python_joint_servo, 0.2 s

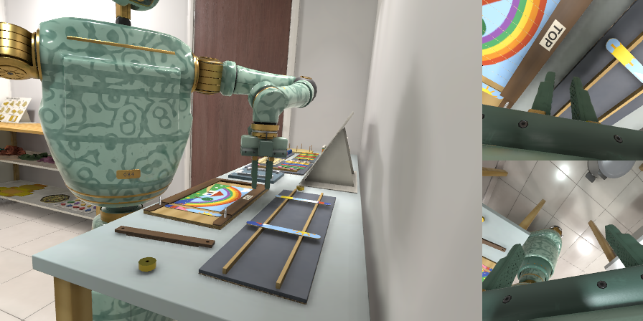R joints 124 52 -93 81 -130 138 158, 528 -355 324, 0 0 -100, 0 -100 0, 110. L joints 88 73 -94 135 106 -97 67, 354 289 65, 0 -1 -100, 43 90 -1, 22. Torso joints 272. Base. Camera 946 -106 240, -86 48 -16, 48 87 5
right.servo_j([2.172, 0.910, -1.622, 1.420, -2.271, 2.416, 2.759])
right.gripper.move(0.110)
left.servo_j([1.530, 1.275, -1.636, 2.357, 1.846, -1.693, 1.176])
left.gripper.move(0.022)
torso.move(0.272)
base.move(0.000, 0.000, 0.000)

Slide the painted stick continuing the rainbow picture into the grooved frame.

left.servo_j([1.532, 1.387, -1.626, 2.292, 1.868, -1.663, 1.456])
